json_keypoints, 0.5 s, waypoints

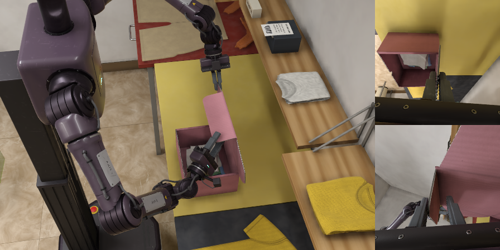R 500 -100 296, 65 70 28, 40 0 -92, 32. L 555 188 264, 8 -50 -86, 100 -1 9, 5. Base. Camera 272 -982 1397, 9 65 -75, 99 -14 -1
{"right": {"points": [421.7, -184.6, 262.0, 489.7, -100.3, 319.8, 510.4, -100.4, 272.3]}, "left": {"points": [546.2, 248.0, 367.1, 567.8, 188.0, 264.7, 543.1, 188.2, 262.4]}, "base": [0.0, 0.0, 0.000]}

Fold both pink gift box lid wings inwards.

{"right": {"points": [391.9, -207.1, 280.5, 468.8, -123.2, 326.5, 481.3, -123.1, 276.4]}, "left": {"points": [546.1, 247.7, 367.1, 569.0, 187.8, 264.8, 541.7, 188.0, 262.2]}, "base": [0.0, -0.1, 0.000]}
